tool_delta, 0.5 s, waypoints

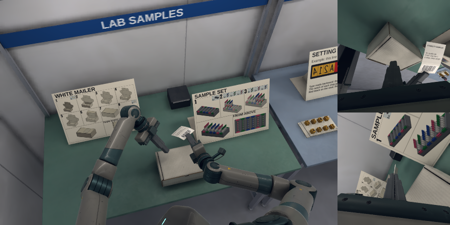R 78 1121 659, -33 37 87, 33 91 -26, 0. L -32 1135 596, 57 77 -28, 44 0 90, 0. Base. Camera 1292, -1 81 58, 100 2 0

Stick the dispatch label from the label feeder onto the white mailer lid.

R452516425487550529499 L500500500 B500500500
